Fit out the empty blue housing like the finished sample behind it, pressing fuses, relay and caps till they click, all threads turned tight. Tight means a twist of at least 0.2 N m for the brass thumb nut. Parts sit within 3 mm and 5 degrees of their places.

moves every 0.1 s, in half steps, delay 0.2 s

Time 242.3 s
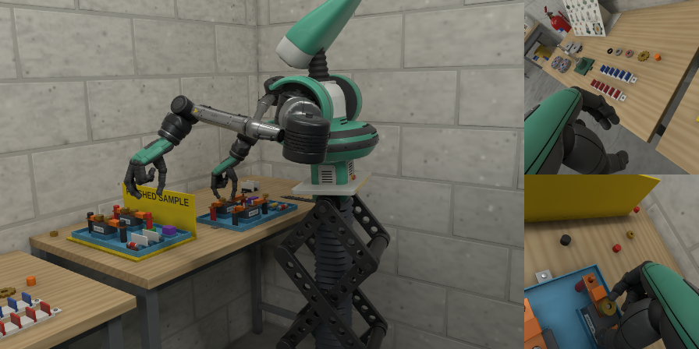C511 R466603667509600497404510527022t515521624i516572625m506544574r490540566l479539559e511519734 L429569545500600500592500538036t515479625i523428626m507428626r490460566l478461559e523534509

R505510496499624498500e447536429
R507502491499624498500i499502500e459542437
R506498489498606496500
R505498491500560496500i498500500
R503498497
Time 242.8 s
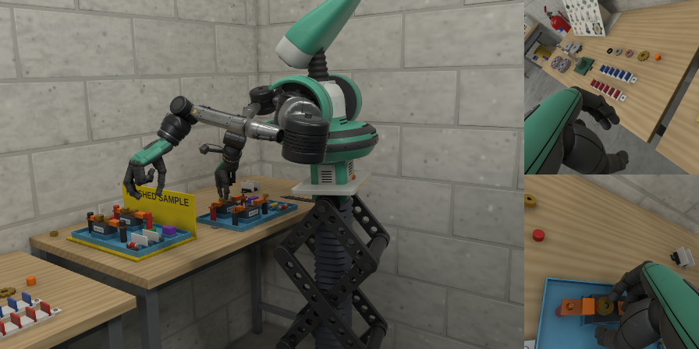C511 R466602665500600490487510599023t515521624i515574625m506544574r490540566l479539559e500528719 L429569545500600500592500538036t515479625i523428626m507428626r490460566l478461559e523534509

R502498499499504498500
Ri500499500
R501498502500484500500i501499500
R501496508498438501500
R502494510498400501500
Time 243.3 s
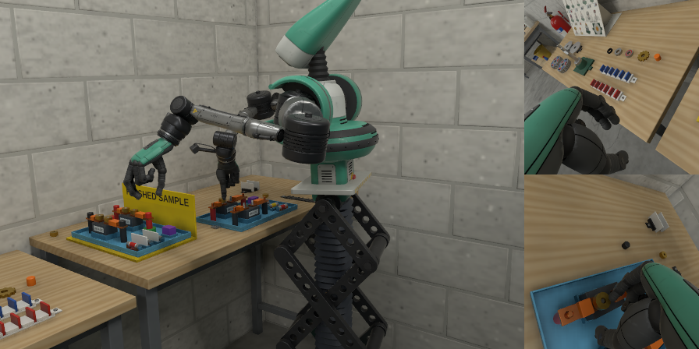C511 R466602664501600490495510599023t515521624i514573625m506543574r490540566l479539559e499529718 L429569545500600500592500538036t515479625i523428626m507428626r490460566l478461559e523534509

R502494510498384501500
R502496506500380500500
R502498504500380500500
R503500503501380502500
R508504503500380500500
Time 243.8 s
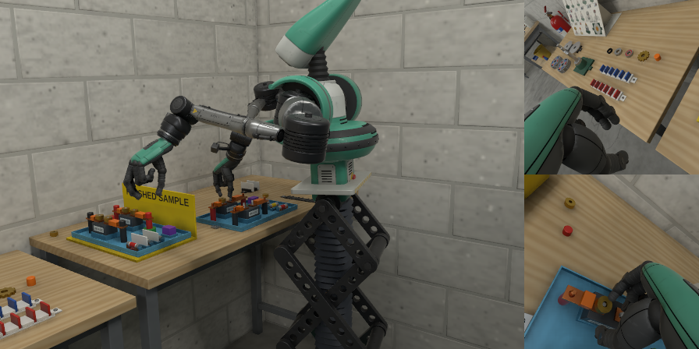C511 R467601666510599495412511546022t515521624i515573625m506543574r490540566l479539559e510518733 L429569545500600500592500538036t515479625i523428626m507428626r490460566l478461559e523534509

R508508503500416500500
R499512503498506501500e497508499
R495514498498584501500e455530464
R495514498499618498500e436538444 Le500504500
R497514499499624498500
